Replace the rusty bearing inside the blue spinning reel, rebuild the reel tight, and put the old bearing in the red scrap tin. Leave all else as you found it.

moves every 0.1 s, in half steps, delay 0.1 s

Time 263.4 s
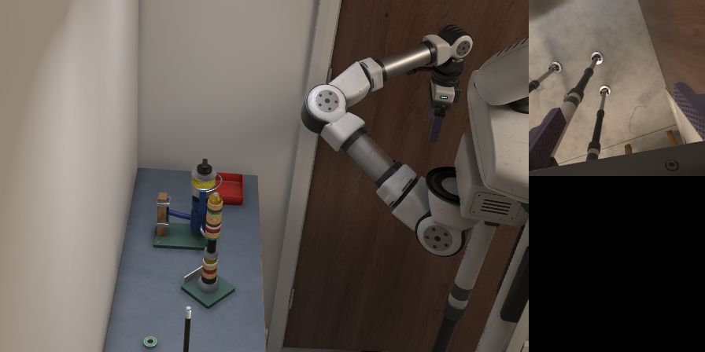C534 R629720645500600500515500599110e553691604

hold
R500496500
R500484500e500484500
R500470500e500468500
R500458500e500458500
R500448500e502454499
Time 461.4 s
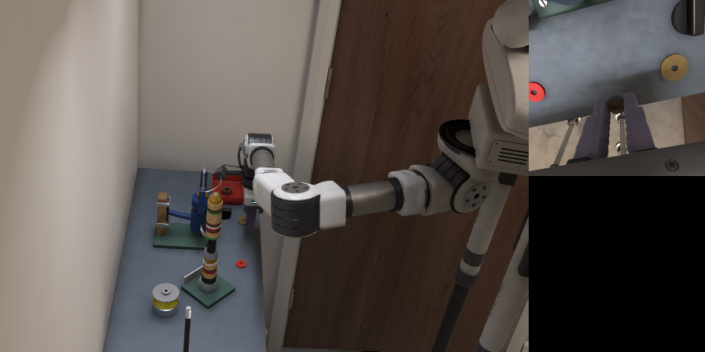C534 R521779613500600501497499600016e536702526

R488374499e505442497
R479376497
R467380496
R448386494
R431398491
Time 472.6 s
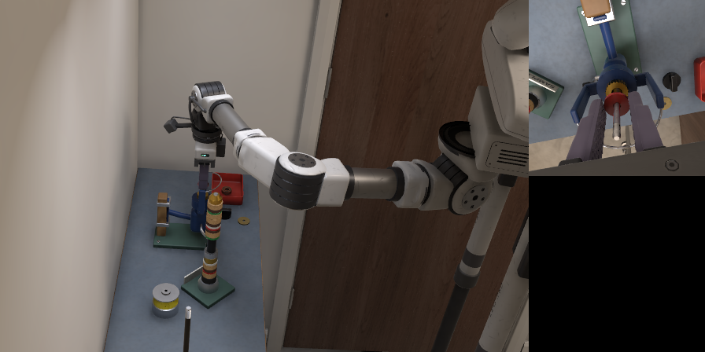C534 R491750610500600500497500600025e535690530

hold
R500502500
hold
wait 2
R500478500
R500454500500500500538
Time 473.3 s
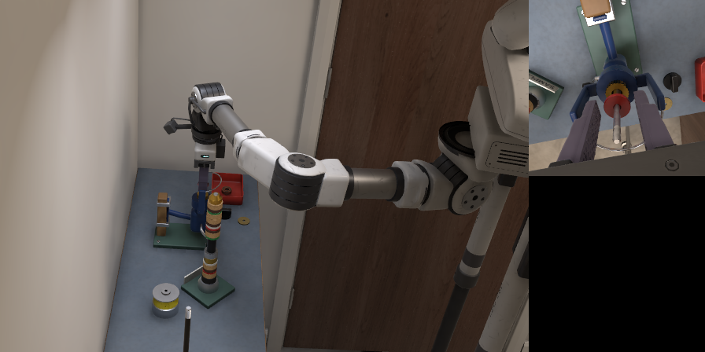C534 R491751610500600500497500600036e535690530

R499432498
R498426496
R492440475
R485462447
R480480412
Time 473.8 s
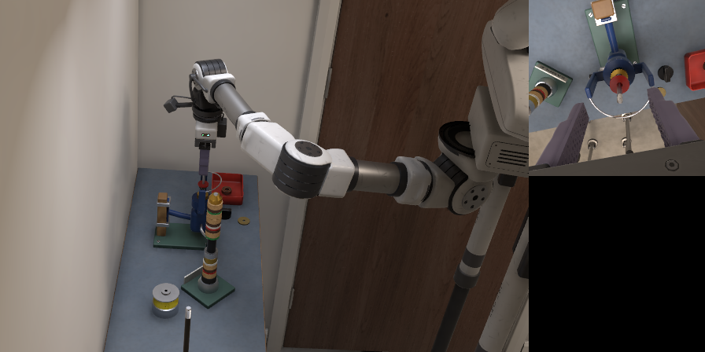C534 R490735608500600500497500600069e537682530

R475490388
R472502378
R472514378
R473530380
R473546384
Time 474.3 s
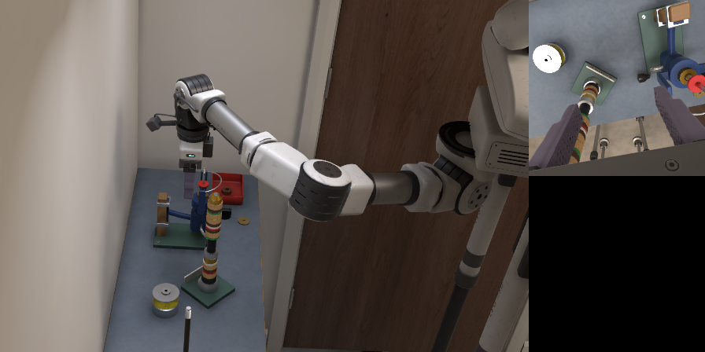C534 R483734579500600500497500600074e545683512

R476564396
R480578408
R483596424
R487608442
R493612463
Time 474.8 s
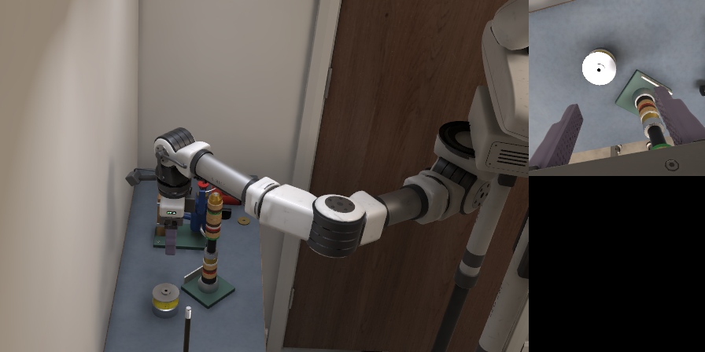C534 R477752553500600500497500600074e551693500

R496606478
R497578490
R499546498
R500520500
hold
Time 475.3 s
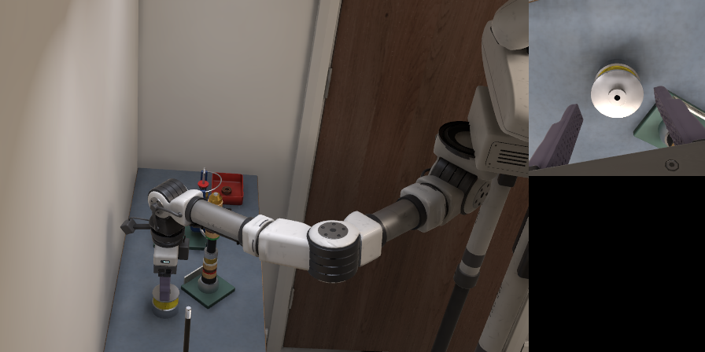C534 R475775547500600500497500600074e552704499

hold
hold
R501512502
R501524502
R503526501
R502520499
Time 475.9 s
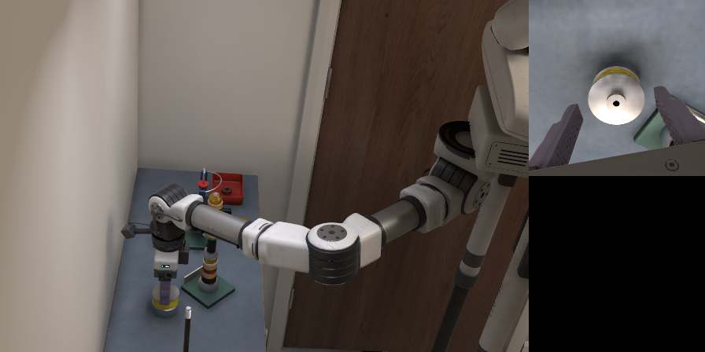C534 R476779547500600500497500600074e552706499

R500512500
hold
hold
R500500500500500500460
R500500500500500500460
R500500500500500500460
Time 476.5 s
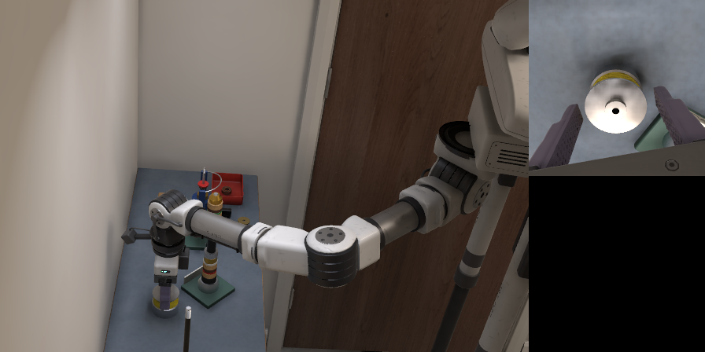C534 R476782547500600500497500600074e552707500

R500500500500500500460
R500500500500500500490
R500500500500500500490
R500500500500500500490
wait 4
R500480500
R500454500
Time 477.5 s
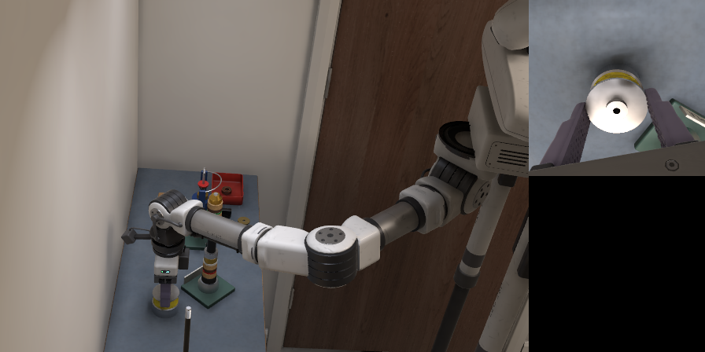C534 R476782547500600500497500600057e552707500

R499420498
R499394498
R497380499
R498380501
R498380501
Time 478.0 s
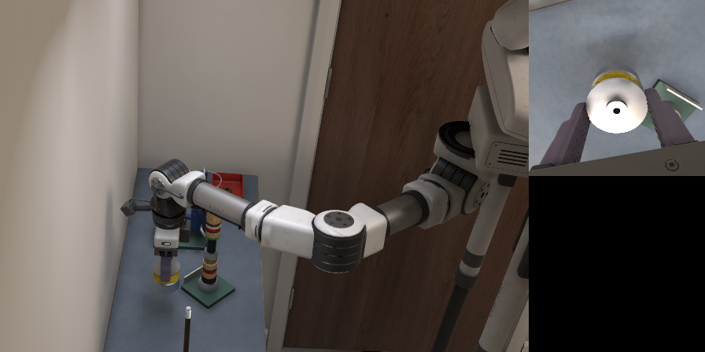C534 R476760547500600500497500600057e553696498

R498378501
R499380503
R502386508
R506396530
R513408558
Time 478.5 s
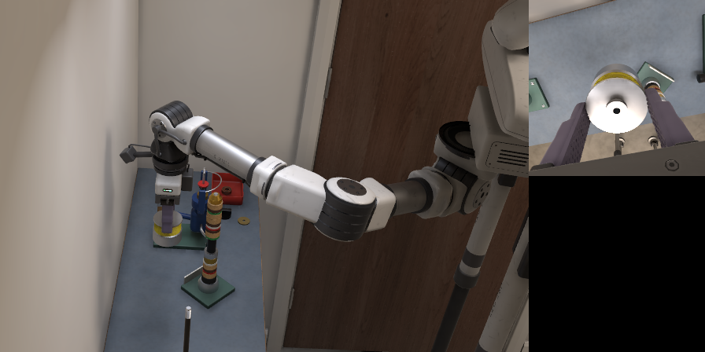C534 R476728548500600500497500600057e553680501

R519426584
R524442600500498500500
R526458609
R525470612
R526482614
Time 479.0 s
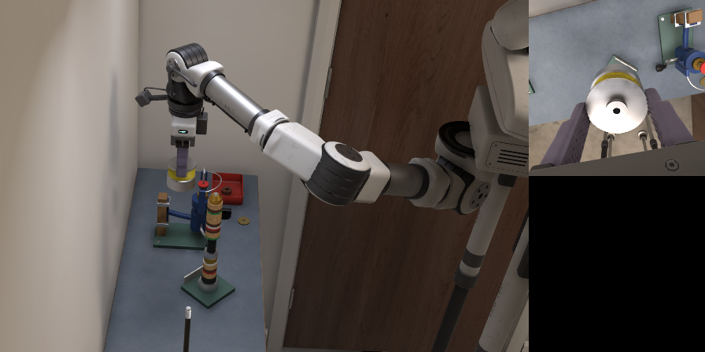C534 R481709570500600500496500600057e549670512

R527494616
R527510616
R525526612
R522550592
R516570566
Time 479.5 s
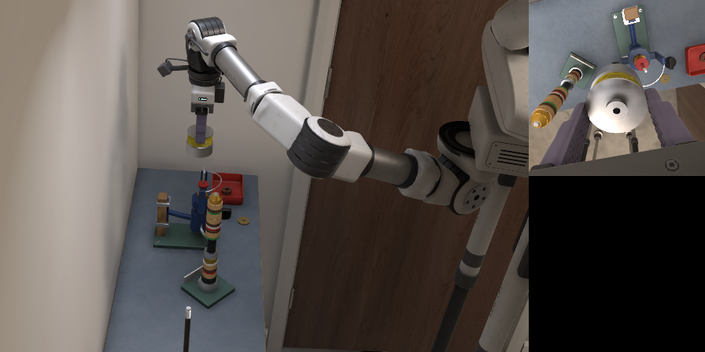C534 R489709601500600500496500600057e541669529

R508586534
R503590512
R502568499
R501538497
R500516500
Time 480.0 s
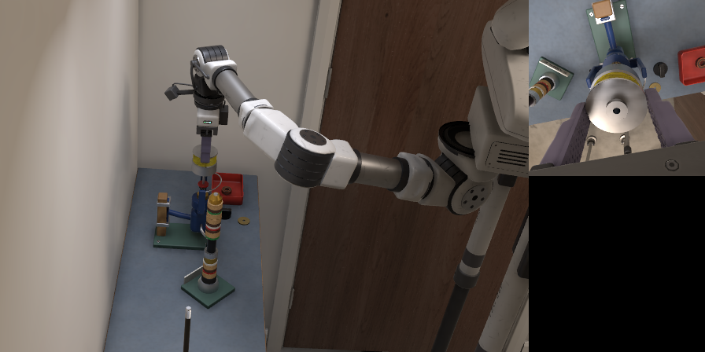C534 R491730610500600500496500600057e537678532

hold
hold
hold
hold
R502502499
R502506499
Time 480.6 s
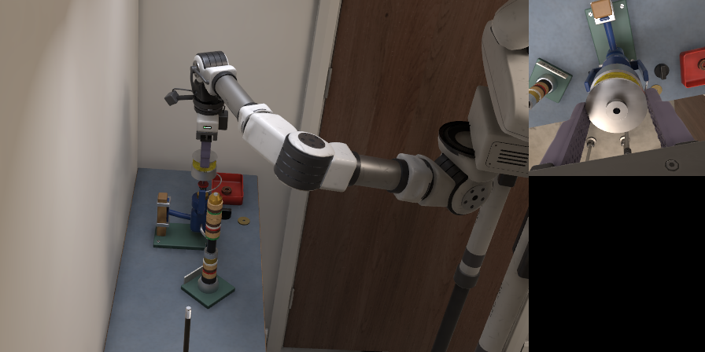C534 R491732610500600500496500600057e537679532

R501510497
R500512500
R500510500
hold
hold
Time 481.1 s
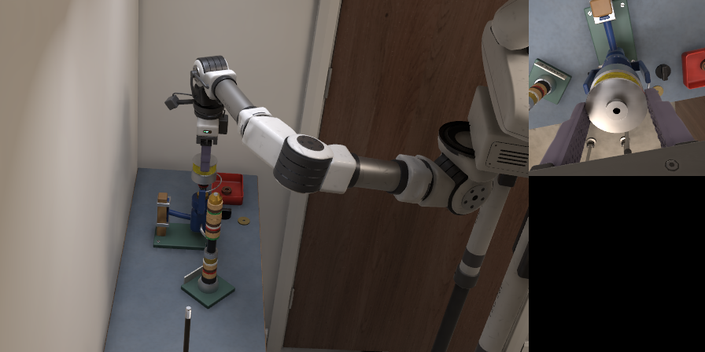C534 R491735610500600500496500600057e537680531

hold
R500516500
R500536500
R500544500
R500538500
R500524500
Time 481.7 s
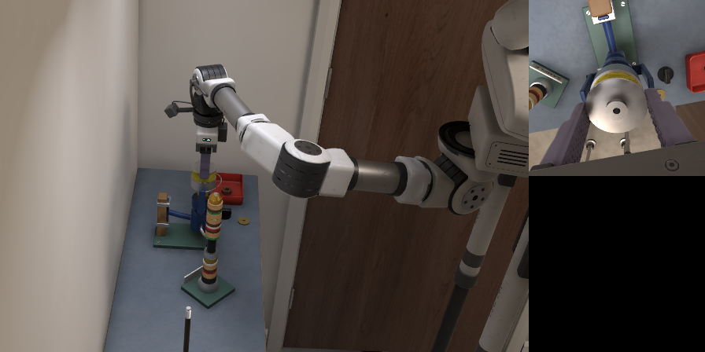C534 R491741610500600500496500600057e536683531

R500514500500502500517
R500506500
hold
hold
hold
